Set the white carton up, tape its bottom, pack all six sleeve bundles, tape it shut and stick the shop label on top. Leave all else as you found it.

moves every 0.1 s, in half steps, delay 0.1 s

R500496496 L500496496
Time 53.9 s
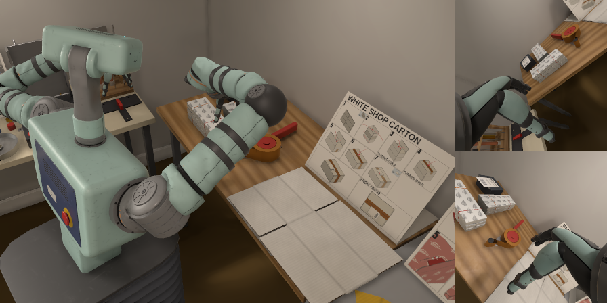C540 R494682511500600500577500564081t513490603i518589604m503590605e513623432 L398689559500600500423500436081t513510603i518411604m503411605e315671519

Lt500501500i500498500
Lt500507497i500492496m500495498
R500498498 Lt500513493i500486493m500489494
Lt499517489i500482487m500482488
Lt499514489i500485489m500487490
Lt499509492i500491492m500491493
Li500495495m500494495
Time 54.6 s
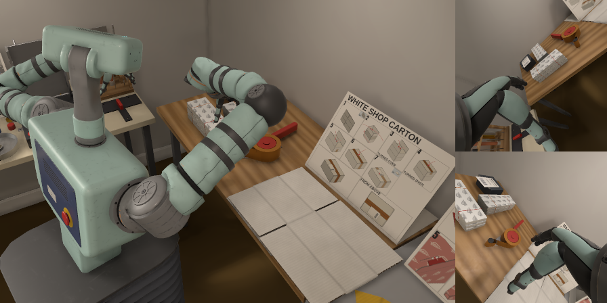C540 R494682512500600500577500564081t513490603i518589604m503590605e513623432 L398689559500600500423500436081t512528592i518393593m503394595e315671519

Lt501502498
hold
Rt500499500i500502500 Lt501501499
Rt500493497i500508496m500505498
Rt499487493i500515491m500512493
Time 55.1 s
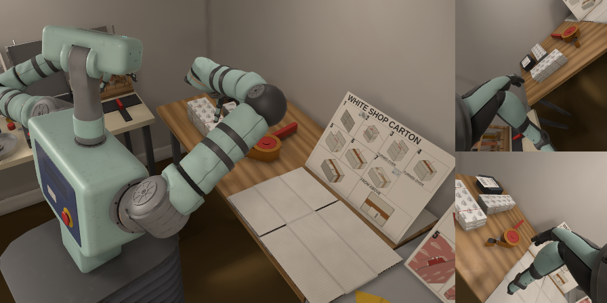C540 R494682512500600500577500564081t513489603i518589604m503590605e513623432 L398689559500600500423500436081t513531589i518390590m503389591e315671519

Rt500483488i500518488m500514490
Rt499485489i500516488m500513490
Rt499491492i500509492m500511491
Rt500496496i500505494
hold
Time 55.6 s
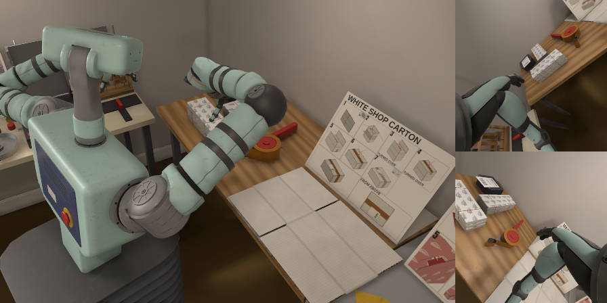C540 R494682512500600500577500564081t512470590i518608592m503609592e513623432 L398689559500600500423500436081t513531589i518390590m503389591e315671519

Rt501499499m500502499
R500490496e492484499 L500490498e498486498
R497472494e481460496 L498474496e491458495
R497456494502500500500e475442493 L497458494502500500500e489436493
R497448494e473436493 L497448494e492432497
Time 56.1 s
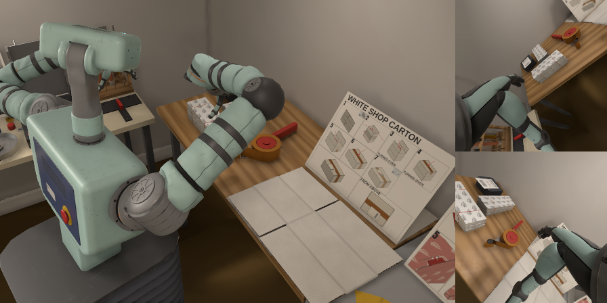C540 R494677511500600500577500564081t512469589i518610590m503611591e510615431 L398684559500600500423500436081t513531589i518390590m503389591e314662518

R500450496e475440495 L500448496e496436500
R502458498e478448499 L502456498e496442502
R502472500e480456502 L502470500e496450500
R504488500e486472504 L502486500498500500500e498470500
R502498498 L502496500
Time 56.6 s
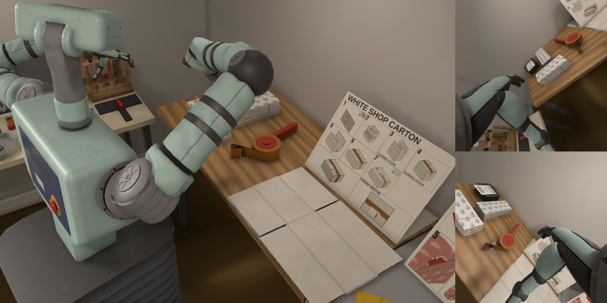C540 R494668511500600500577500564081t512469589i518610590m503611591e504601430 L398675559500600500423500436081t513531589i518390590m503389591e313648518

R500500498500500500500
hold
R500494496500500500500
R501494494500502502500 L500496496t500498502i500502502m500502502
R516494484507512507500 L504504502500496496500t500493506i500508506m500508506
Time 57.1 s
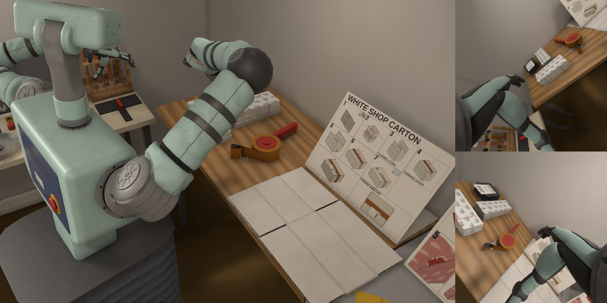C540 R495668511499600500577501563081t512469589i518610590m503611591e504602430 L398675559500600500423500436081t513531589i518390590m503389591e313648519

R537494473514524516500 L511514509499490492500t500489509i500512509m500512509
R562492459523540527500 L520524518496484486500t500490508i500512509m500512509
R582490444532554536500 L529534525496480482500t500493505i500511508m500512508
R589492437535560540500 L534538528496478480500t500496502i500511506m500511506
R589492437535560542500 L532540529494478481500t500496502i500507504m500506503
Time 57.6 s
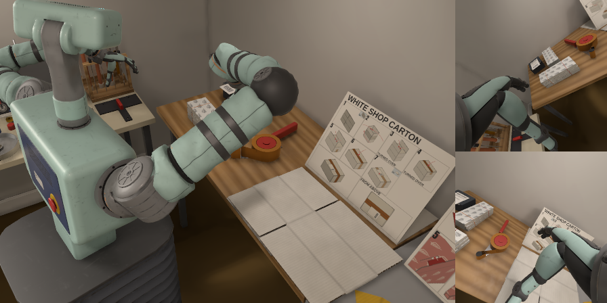C540 R509667502480595525593511534081t513469589i518610590m503611591e515605416 L404682565511599497432505427081t513520599i518404601m503404602e314650520

R585492436533562542500 L530540529496478480500t500494503i500505502m500504502
R581494434533562540500 L530540529498480480500t500493504
R576500427533562540500 L535542526499484478500t500497501i500506502m500503501
R569506417531562541500 L539544524502490480500t500501499i500499500m500501500
R564510410531564541500 L543544519506494479500t500497501i500499500
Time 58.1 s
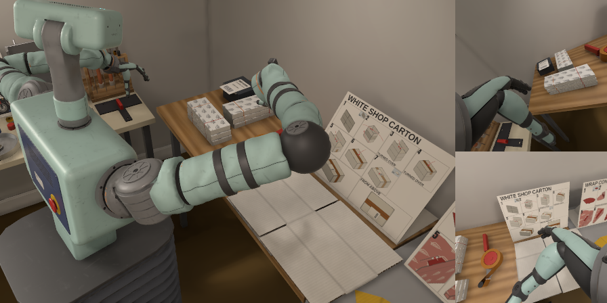C540 R532666485475569567588546486081t513469589i518610590m503611591e526615388 L414695573530595497448513416081t513514602i518413605m503411605e319654525

R560514406531564541500 L546542517508496479500m500499500
R553516405529564541500 L550542514510504479500
R547520404527564541500 L555544510516512480500
R537526403525566539500 L564548497524526479500
R525532404521564538500 L570548482532540480500
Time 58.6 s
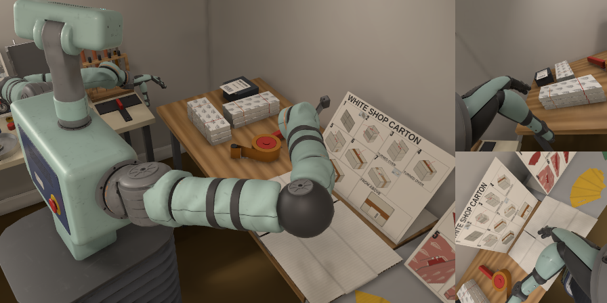C540 R549671458509539592539583461081t513469589i518610590m503611591e522625356 L431709577549587504446534423081t513510603i518411604m503410605e328676528

R513534420514556531500 L568544466540554483500
R503534443507544525500 L561536453543562487500
R496534468502534520500 L548528446543566493500
R492534487498526516500e507502509 L537522441542570497500
R490534503496524517500e517504524 L527514434538572500500
